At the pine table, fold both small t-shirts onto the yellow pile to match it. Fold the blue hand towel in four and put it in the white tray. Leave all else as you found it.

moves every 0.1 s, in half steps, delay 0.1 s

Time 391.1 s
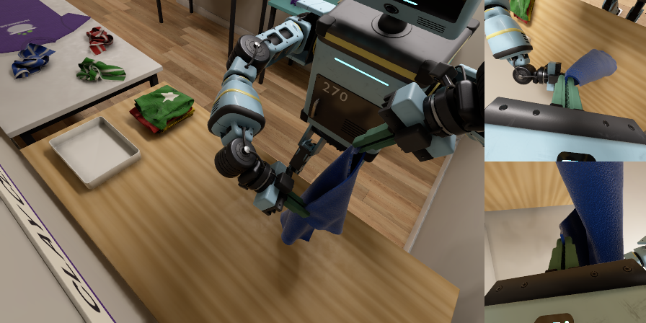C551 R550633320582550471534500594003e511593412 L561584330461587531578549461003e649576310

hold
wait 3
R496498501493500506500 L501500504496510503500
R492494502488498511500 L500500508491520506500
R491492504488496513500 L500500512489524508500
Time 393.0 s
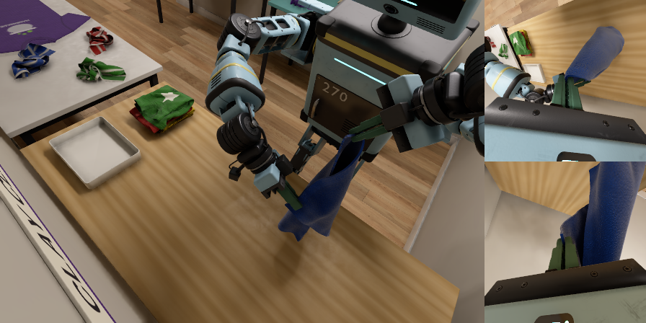C551 R543627322567561459519539590003e504583421 L561585337463587534530546416003e646579310

R489484504485490517500e500476508 L507504523491522508500
R491480504485488517500 L507504525491520508500
R491478504485488517500 L507504525491520508500
R489482504487488517500 L505506525491520508500
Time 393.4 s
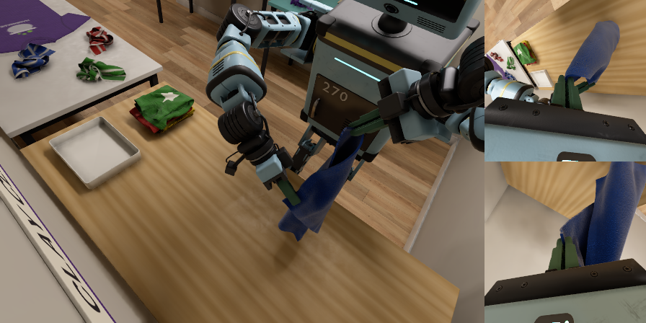C551 R541623323563565457507550586003e504578423 L563586343464587534514541410003e646580310

R489480504488490519500 L506504527491520508500
R489480504488490519500 L506504527493520507500e500500500
R489480504485488517500 L508504527493520507500e502500500
R489480504485488517500 L507504525491520508500
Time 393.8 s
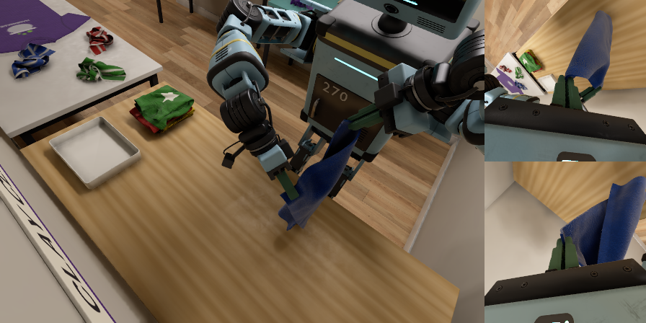C551 R538619324557569455493558581003e504574425 L564587348464587534498536407003e646581310

R489478504487490517500 L505504525491520508500
R488476502488490519500 L506504527491520508500
R489478504488488519500 L508504527491520508500
R491472508488488519500 L510506529493520507500
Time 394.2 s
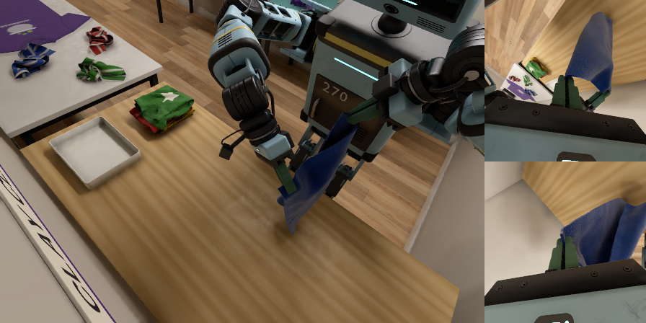C551 R536614325551572453478564574003e503570427 L565588354464587534482529406003e645582309

R494466509488488521500 L510508531493518506500
R496460511488488523500 L513510532493516506500
R496460511490488522500e509462514 L513510534493516506500e500496502
R494460511490488520500e511462514 L513510534493516504500
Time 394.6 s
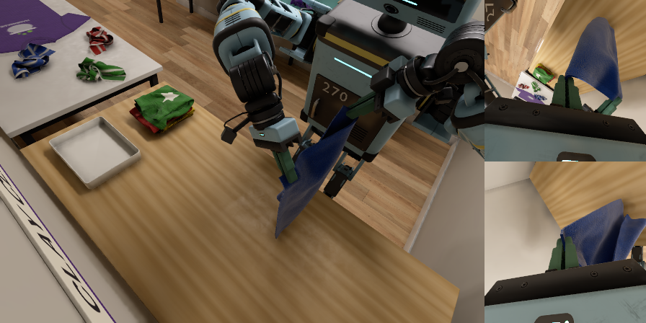C551 R535606327543576451462565566003e504563431 L568590361464587534469523408003e644582309

R494462511490486520500e509468514 L513508532493516504500
R494464511490488522500e506472517 L513510532493516506500
R494460511490488522500e508472517 L511508533493516506500
R494460511490488522500 L511510534493516504500
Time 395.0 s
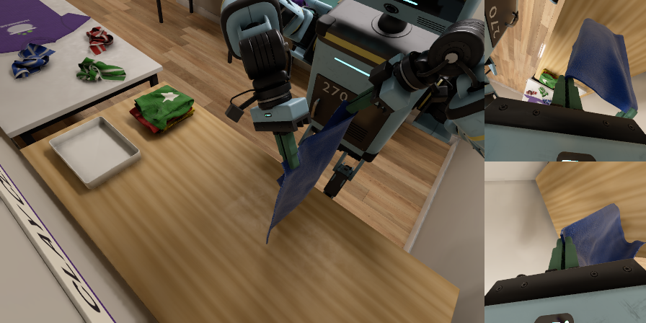C551 R534598330536578449446562557003e506557434 L570592368465588533458517411003e643582310

R494460509490488520500 L511506533493516504500
R497478507494492511500 L508506519495510503500
L503502505
R500500498
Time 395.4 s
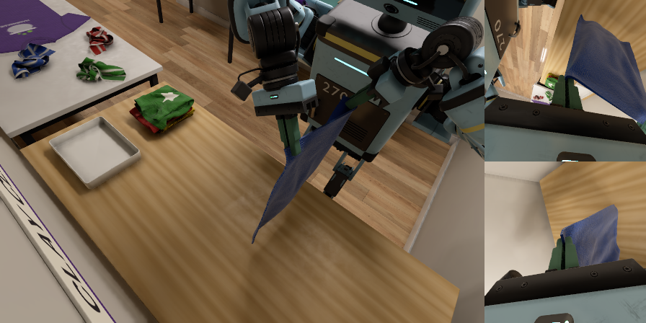C551 R533593331531579447437559551003e507554436 L572593372466588532451512414003e641582310

hold
hold
hold
hold
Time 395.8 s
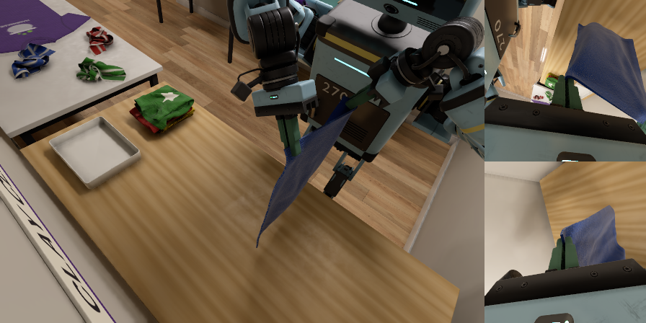C551 R533593331531579447437559551003e507554436 L572593372466588532451512414003e641581310

hold
hold
hold
hold
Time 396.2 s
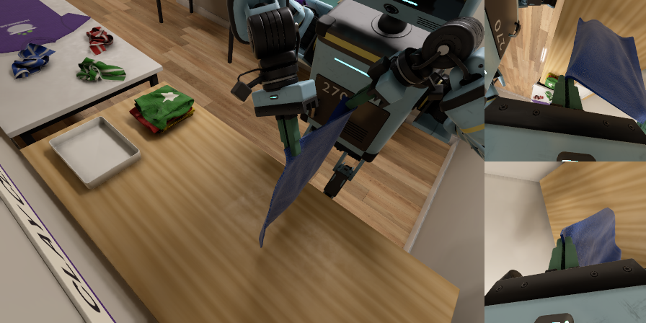C551 R533593331531579447437559551003e507554436 L572593372466588532451512414003e641581310

hold
hold
hold
hold
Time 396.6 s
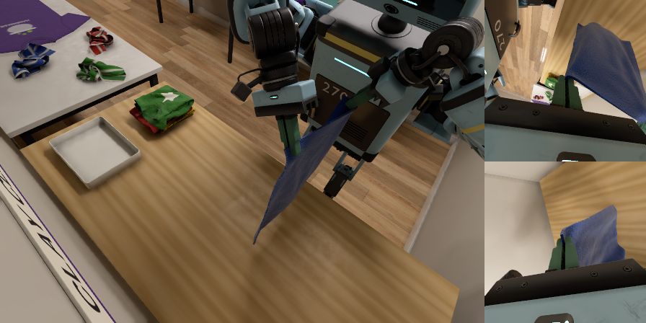C551 R533593331531579447437559551003e507554436 L572593372466588532451512414003e641581310

hold
hold
hold
hold
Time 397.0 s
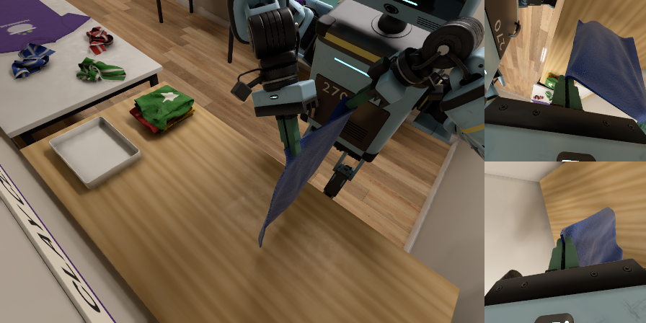C551 R533593331531579447437559551003e507554436 L572593372466588532451512414003e641581310

hold
hold
hold
hold
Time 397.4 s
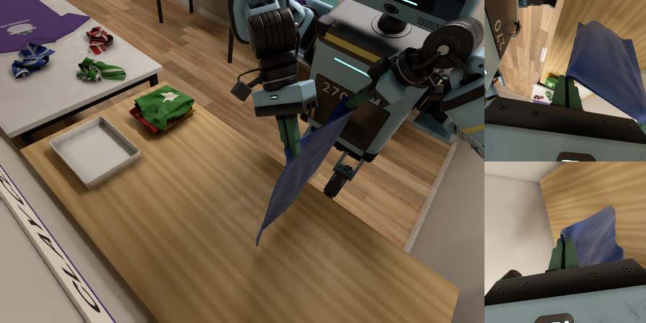C551 R533593331531579447437559551003e507554436 L572593372466588532451512414003e641581310

hold
hold
hold
hold
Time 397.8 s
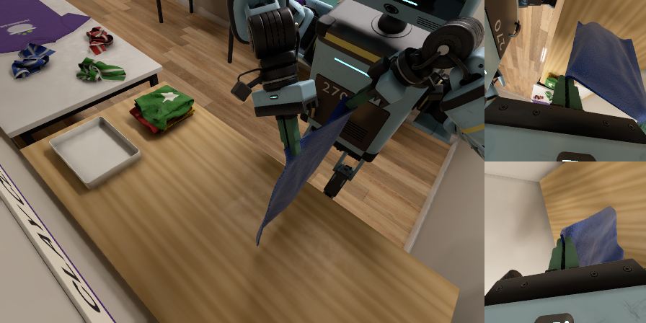C551 R533593331531579447437559551003e507554436 L572593372466588532451512414003e641581310

hold
hold
hold
hold
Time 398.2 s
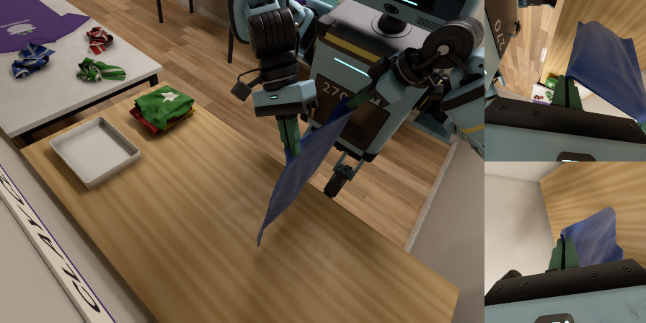C551 R533593331531579447437559551003e507554436 L572593372466588532451512414003e641581310

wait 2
R508500490 L509500492
R519500482 L519500482502498498500
R524500477498500502500 L524500477504496497500
R524498477 L524500477502496500500
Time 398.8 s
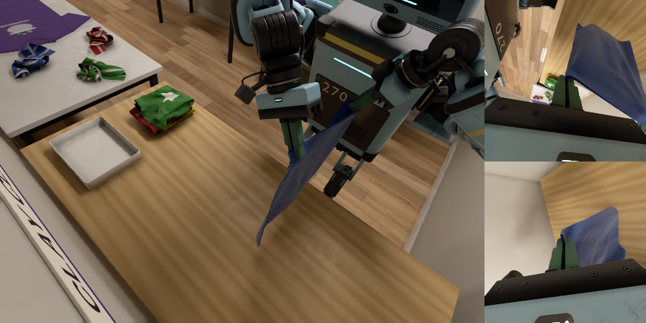C551 R536593328531579447437559551003e509554433 L575593369466588532452514413003e645583309

R522498479 L522500477502496500500
R521500481 L520500480502496498500e532502498
R519504482 L519502482502496498500
R519502482 L517502484
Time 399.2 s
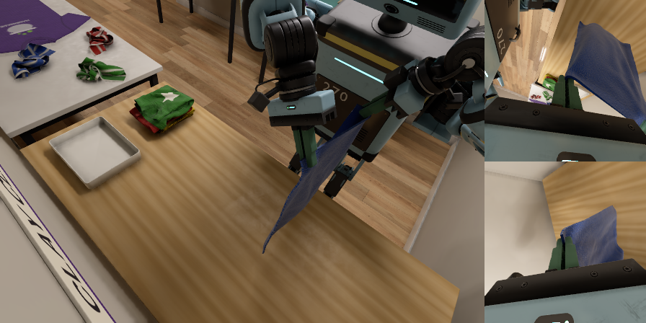C551 R541593324531579447437559551003e513554429 L579593365466588532455515412003e652584308

R517506484 L517506484502498498500
R517504484 L517504484502496498500
R517504484 L517504484
R514504487 L516504487500498498500
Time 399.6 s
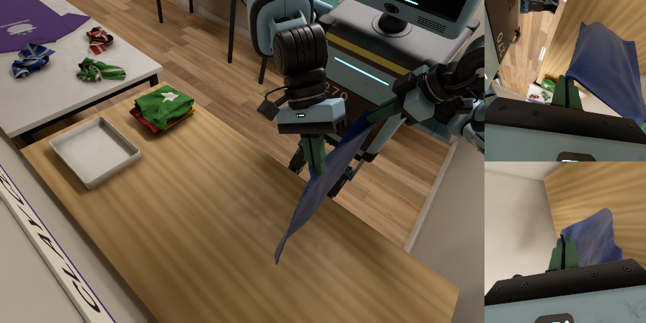C551 R544594320531579447437559551003e515555425 L583594361466588532457516411003e657586308

R500508500 L502510500
R486514513502500502500 L486514513497498496500
R476516521505500503500e490496510 L478518521
R474518522505500503500e489496515 L476518521497500496500
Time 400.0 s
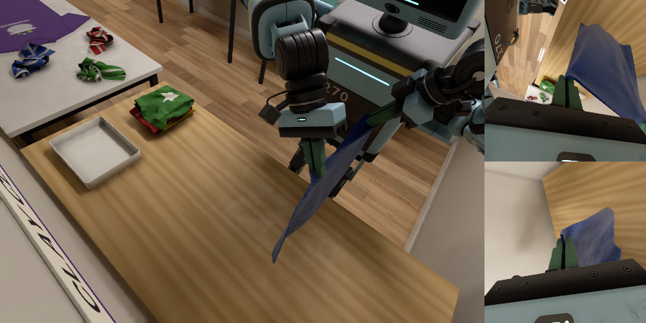C551 R543597322530580448437557552003e514555426 L581597363467589531458515410003e654586308

R473524526505500503500e483498518 L473524526495502497500
R468536531507500505500e479502519 L468534531495502495500
R462538534509500504500e480502520 L464536536495502495500
R462534534509498504500 L462536536495502497500
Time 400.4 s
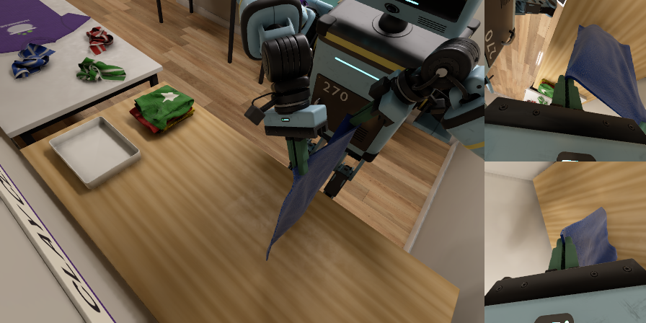C551 R536603328528583452435553555003e510555431 L574603369471591528458514410003e644586309

R462534534509498506500 L464536536495502497500
R464538534509500506500 L466536533495502497500e449498510
R464538534507500505500 L464534534495502497500e449496512
R462538536507500505500 L464536536495502497500e446498517
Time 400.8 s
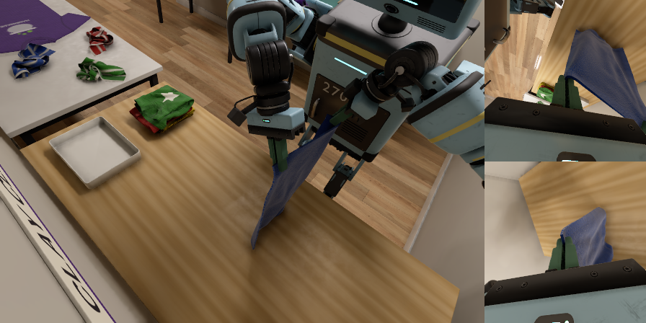C551 R528611335525587457433547557003e505557435 L567611376473593525456511411003e632586311

R462534536509500506500 L462536536495502497500
R462536534509500506500 L464538534495502495500
R464538532509500506500 L466536533497502495500
R462536534509500504500 L464536534497502496500
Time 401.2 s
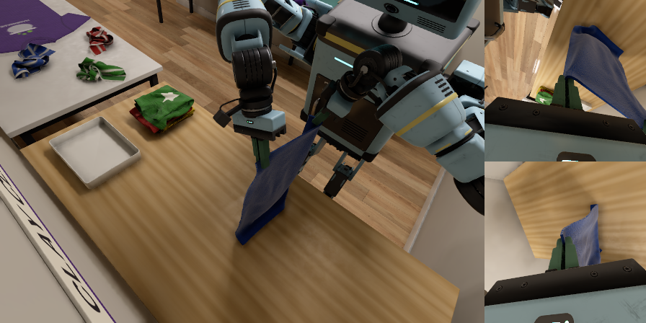C551 R520619343522590463432541560003e502559439 L559619384477595522455510411003e620587316

R464538534507500505500 L466538533495502497500
R468540531507500505500e490504512 L468540531495502497500
R469540529507500505500 L470540531497502496500
R469540529507500505500 L469542529497500496500
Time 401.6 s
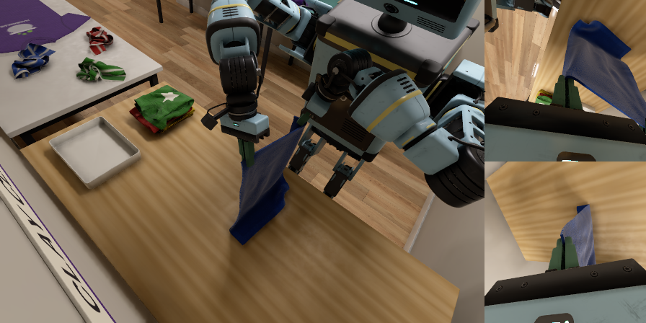C551 R513627350519593468430536562003e499560443 L551628391480596520454508412003e610589321

R467542529507500505500 L469542529495500497500
R467542529507500505500 L469540529
R469542529507500505500 L469540529497502496500e463508528
R469540529507500505500 L469540529497502496500
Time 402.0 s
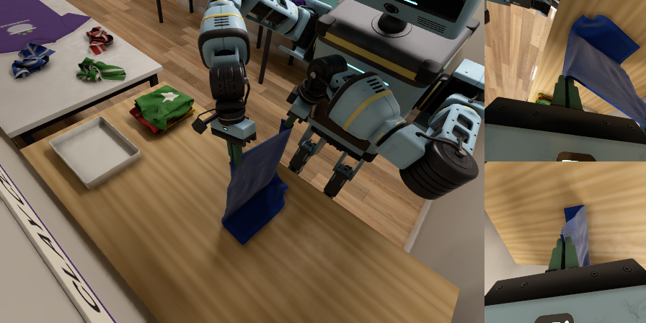C551 R505638357516595473429530564003e496563445 L544638398483597517453507412003e601592327

R469540529509500504500e482528510 L469540529495500497500
R467540529507500505500 L470540531495500497500
R467542529507500505500e482528514 L468542531495502497500
R468540531507500505500e482530514 L469540529497502496500
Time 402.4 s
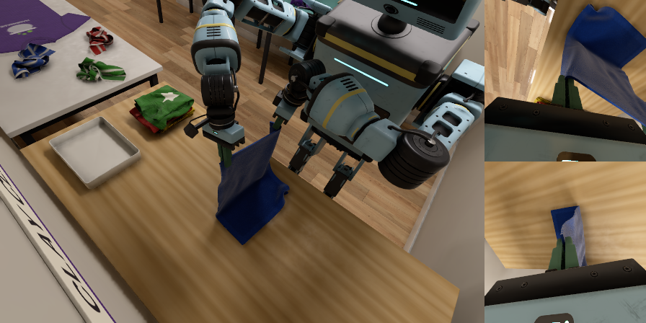C551 R499645362513596477428525565003e492569448 L538645404485598514453505412003e593595335

R469540529507500505500e486526511 L469542529497502496500
R471540526507500505500e489520508 L471540528
R481526518 L483524518498500498500
L495506505
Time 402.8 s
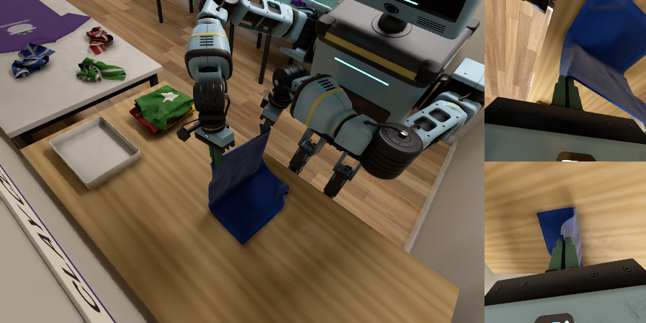C551 R494653368511598482428521566003e489574450 L532653409488599512452505412003e588598342

L500498500
hold
hold
hold
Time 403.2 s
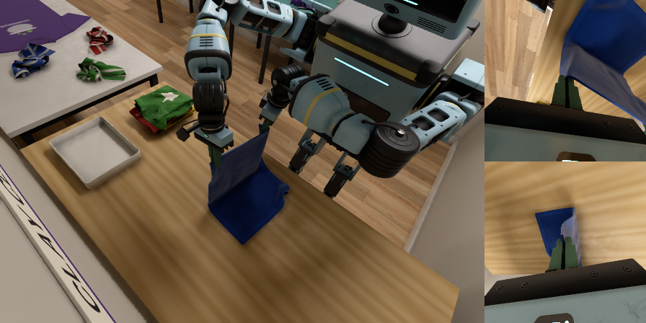C551 R494653368511598481428521566003e489574450 L532653409488599512453504412003e587598342

hold
hold
hold
hold
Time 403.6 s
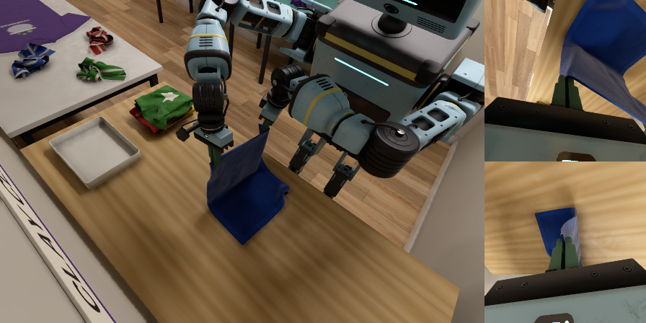C551 R494653368511598481428521566003e489574450 L532653409488599512453505412003e587598342

hold
hold
hold
hold
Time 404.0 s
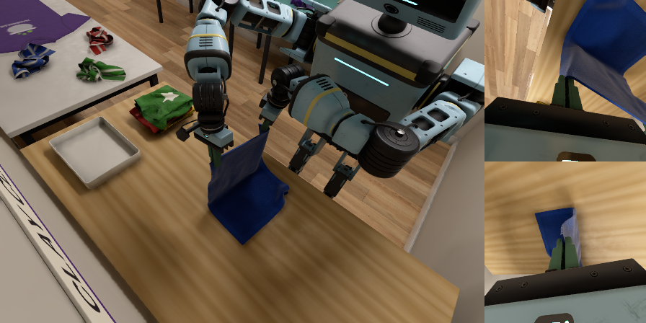C551 R494653368511598481428521566003e489574450 L532653409488599512453505412003e587598342

hold
hold
hold
hold
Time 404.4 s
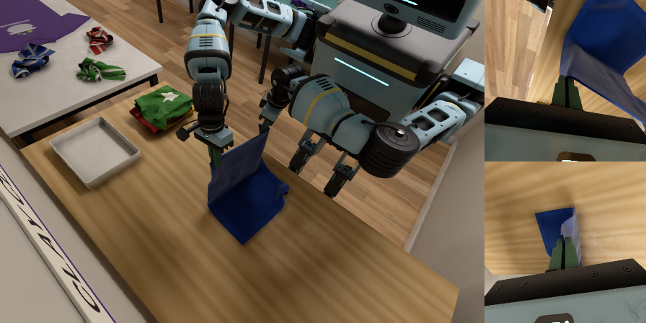C551 R494653368511598481428521566003e489574450 L532653409488599512453505412003e587598342

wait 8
B500496500
B500490500
B500484500
B500478500
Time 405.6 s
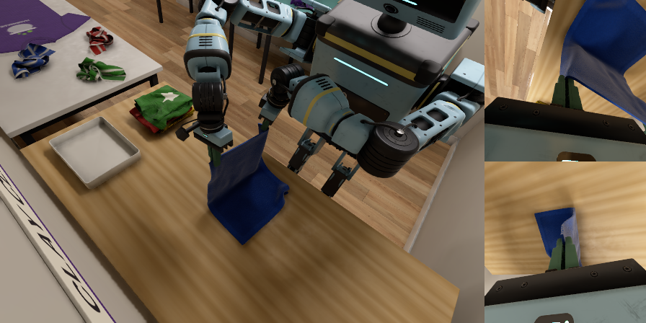C551 R492653369511598482428520566003e486574453 L531653410487598512453505412003e585598345

B501473501
B501469501
B500466500
B500465500
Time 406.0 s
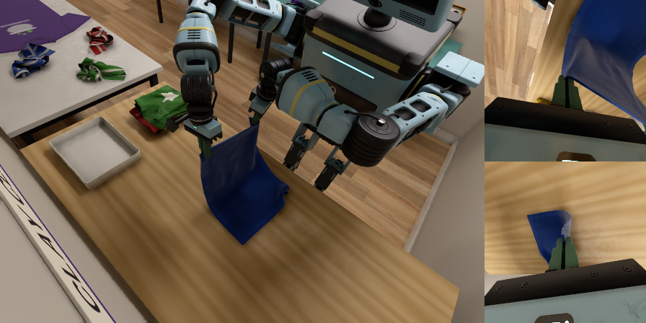C551 R482653379511598482428521566003e477574461 L520653420488599512453505412003e575598353

B500465500
B501466501
B501468501
B500472500
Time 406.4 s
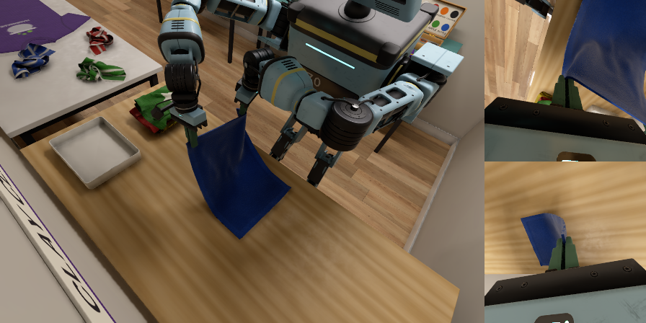C551 R472653388511598481428521566003e466574471 L510653429488599512453504412003e565598363

B500477500
B500482500
B500488500
hold
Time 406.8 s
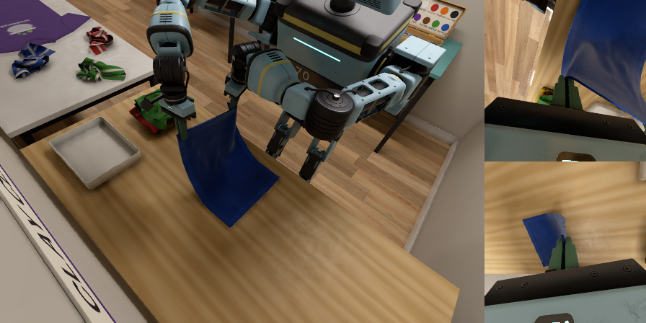C551 R465653394511598481428521566003e460574477 L503653435488599512453504412003e559598369

hold
hold
hold
hold
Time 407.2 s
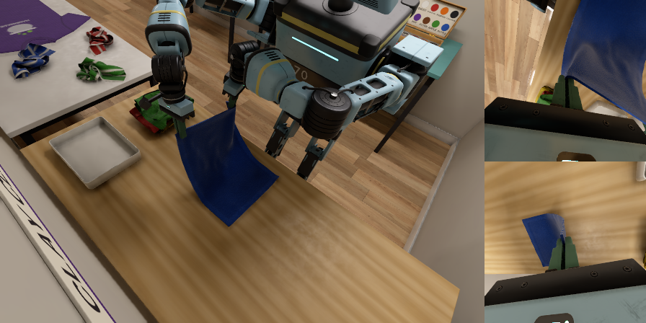C551 R465653394511598482428520566003e460574477 L503653435487599512453505412003e559598369

hold
hold
hold
hold
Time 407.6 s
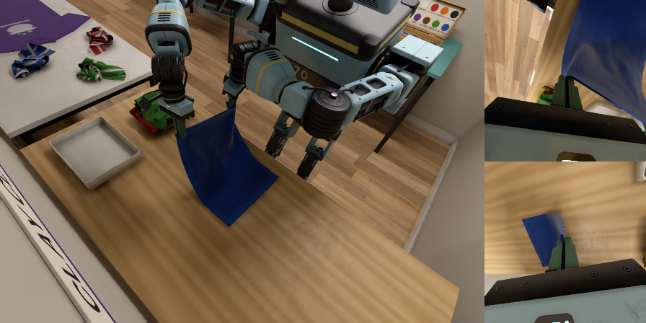C551 R465653394511598481428521566003e460574477 L503653435488599512453505412003e559598369

hold
R502516500503500504500e498512492 L504516501
R506532499507500505500e497526486 L510534500
R508540500509500506500 L512542500
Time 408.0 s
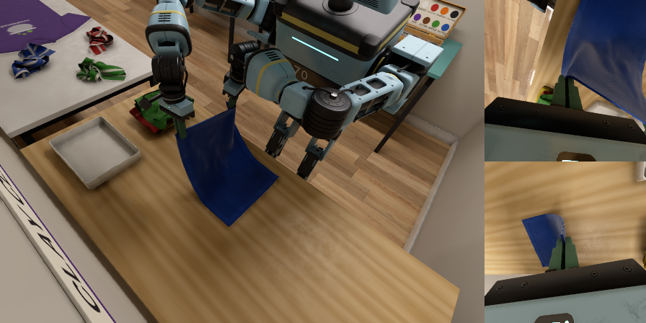C551 R465655394510598483427519566003e460577475 L504655436488599512453504412003e559600369

R506532499507502507500 L510536498
R504522499 L508524500
R500508500502500502500
hold
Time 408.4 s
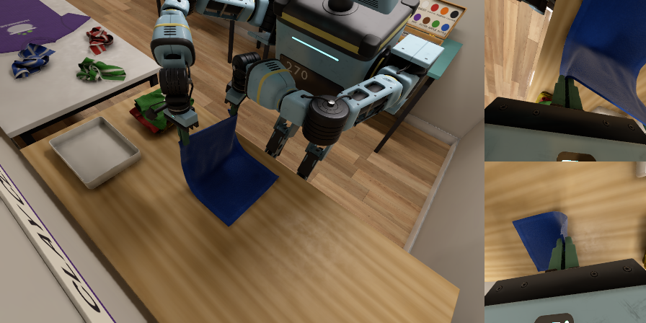C551 R466661394507599487428514568003e460578472 L506662435487599512453504412004e560603368

hold
hold
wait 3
B500501500
B502506500
